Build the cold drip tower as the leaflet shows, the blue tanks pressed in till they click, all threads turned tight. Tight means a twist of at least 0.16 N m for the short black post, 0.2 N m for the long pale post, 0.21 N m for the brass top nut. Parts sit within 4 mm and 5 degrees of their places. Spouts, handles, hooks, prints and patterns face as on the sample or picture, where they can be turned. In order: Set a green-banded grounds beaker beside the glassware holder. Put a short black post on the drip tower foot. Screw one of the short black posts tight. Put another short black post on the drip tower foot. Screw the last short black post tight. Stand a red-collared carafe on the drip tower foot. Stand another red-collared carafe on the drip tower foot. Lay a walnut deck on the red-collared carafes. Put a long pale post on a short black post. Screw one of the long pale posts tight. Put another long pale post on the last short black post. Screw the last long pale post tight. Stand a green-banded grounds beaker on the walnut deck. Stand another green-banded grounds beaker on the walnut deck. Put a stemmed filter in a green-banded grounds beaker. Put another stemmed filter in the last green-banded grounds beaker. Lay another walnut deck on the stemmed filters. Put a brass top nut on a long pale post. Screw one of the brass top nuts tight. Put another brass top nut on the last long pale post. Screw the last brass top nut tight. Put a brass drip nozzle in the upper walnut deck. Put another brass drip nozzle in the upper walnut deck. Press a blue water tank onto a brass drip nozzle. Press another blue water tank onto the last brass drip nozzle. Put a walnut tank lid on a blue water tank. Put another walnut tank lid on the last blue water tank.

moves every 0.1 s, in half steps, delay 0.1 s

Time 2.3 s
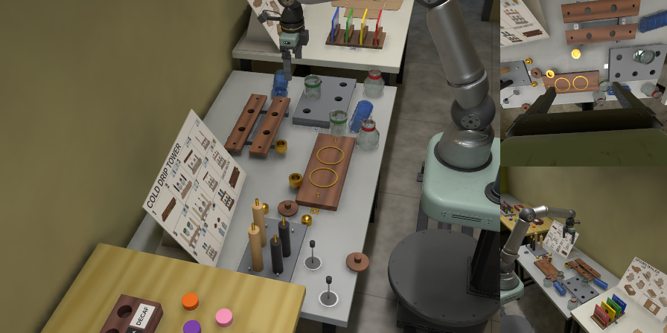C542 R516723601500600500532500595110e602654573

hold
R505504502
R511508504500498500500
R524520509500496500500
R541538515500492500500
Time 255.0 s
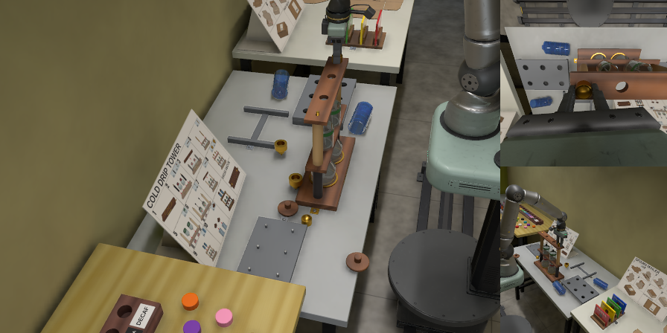C542 R549719603500600500477500403041e622618571

hold
hold
R501500502500492500500
R500500500500456500500
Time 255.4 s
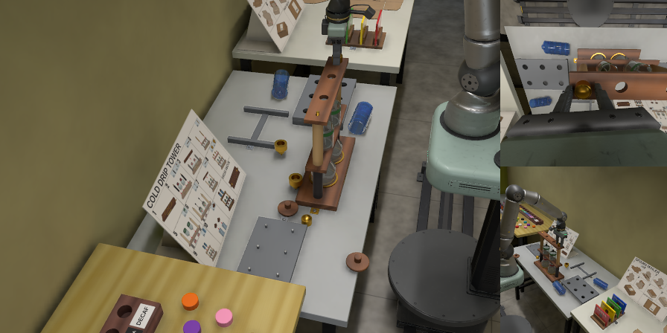C542 R549719603500600500480500402042e622618571

R500500500500416500500
R500500500500398500500
R500500500500394500500e506500508
R500500500500394500500
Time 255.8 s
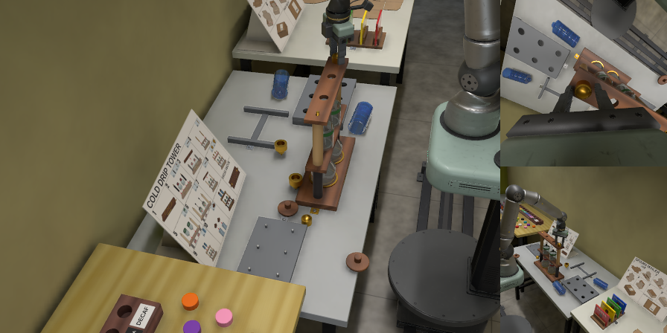C542 R549719603500600500549500413042e623618572

R501500502500394500500
R500500500500392500500
R500500500500392500500
R500500500500394500500
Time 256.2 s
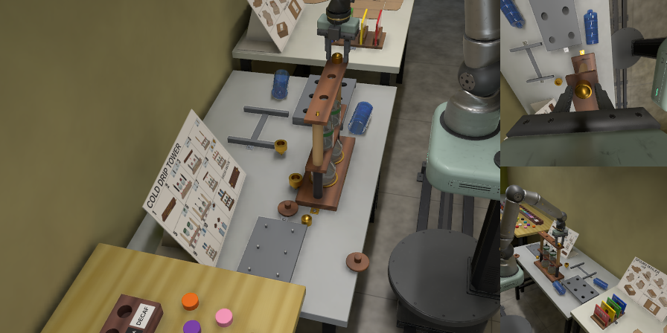C542 R549719603500600500597500477042e623618573

R500500500500394500500
R500500500500394500500
R500500500499394498500
R500500500499394498500e503502512
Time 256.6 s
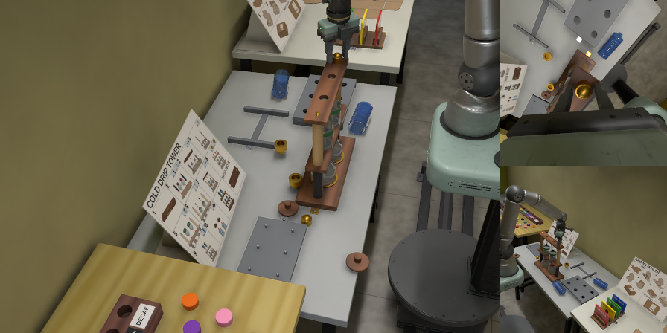C542 R549719603500600500584500555042e623618573

R500500500500394500500
R501500502500394500500
R499502498500394500500
R500502500500394500500
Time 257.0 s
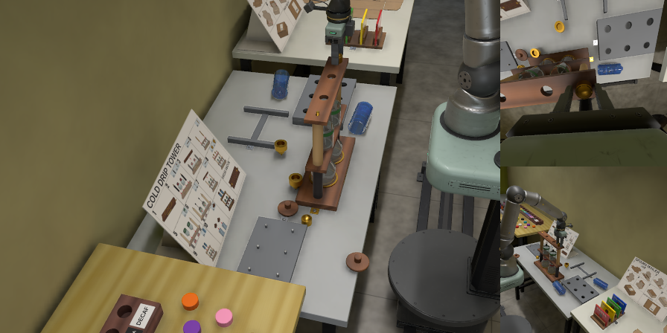C542 R549719603500600500518500598042e624619575

R500500500500394500500e505500511
R500500500500394500500
R501500502500394500500
R500500500500394500500
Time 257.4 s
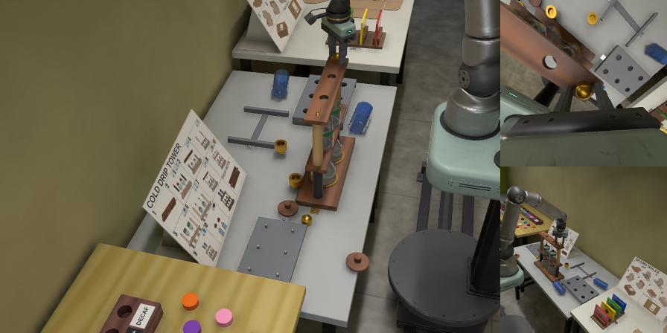C542 R549719603500600500441500581042e625619577

R500500500500394500500e508502514
R500500500500394500500
R500500500500394500500
R500500500500394500500
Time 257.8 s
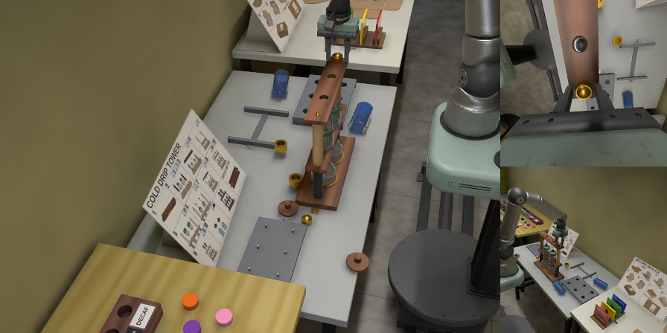C542 R549719603500600500401500512042e626619581

R500500500500394500500e511504526
R500500500500394500500
R500500500500394500500
R500500500500394500500
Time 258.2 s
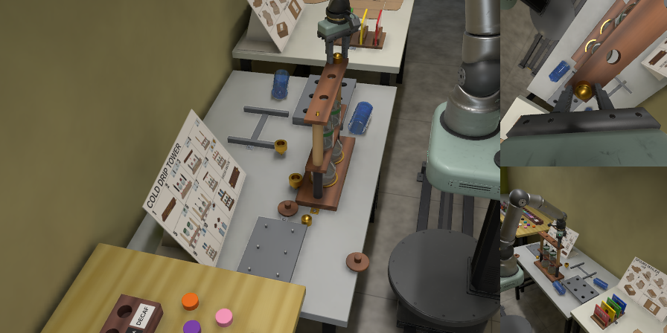C542 R549719603500600500423500436042e628621587

R500500500500402500500e520518557
R500500500500440500500
R501500502500480500500
R499500498
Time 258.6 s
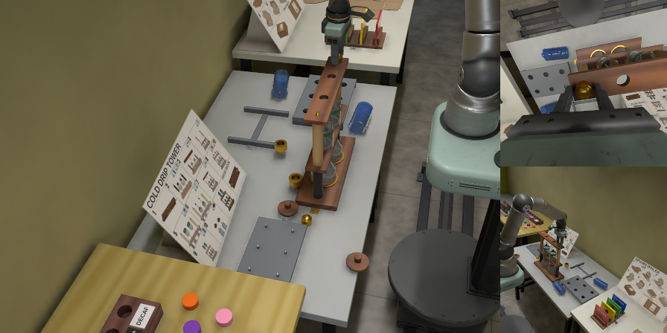C542 R549719603500600500461500408042e631623595

R500500500498500501460
R500500500498500501460
R500500500500502500460
hold
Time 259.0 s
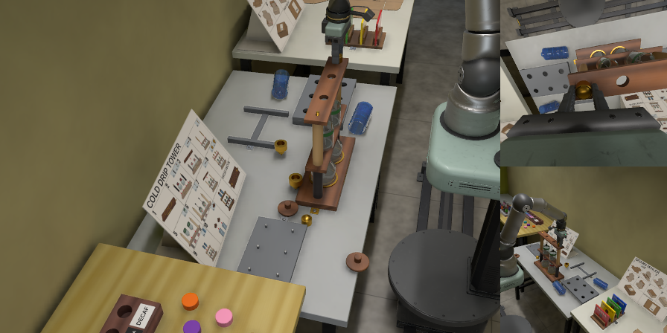C542 R549719603500600500461500408030e631623595

R499500498500508500500
R499500498500544500500
R499500498500584500500
R499500498500602500500
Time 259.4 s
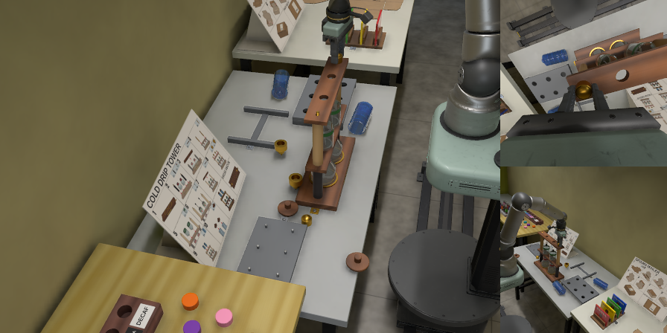C542 R549719603500600500433500426030e630621590

R500500500500606500500
R500500500500606500500
R500500500500606500500
R500500500500606500500
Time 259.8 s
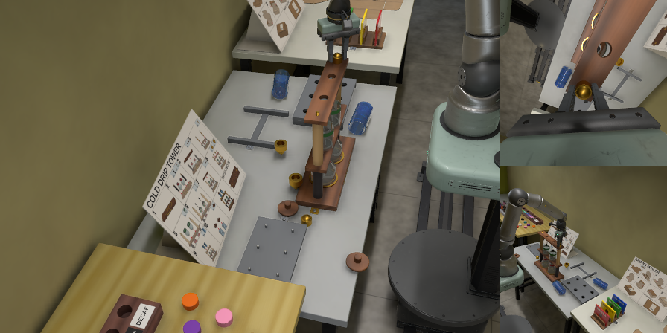C542 R549719603500600500400500498030e627619581

R500500500500606500500
R500500500500606500500
R500500500500606500500
R500500500500606500500
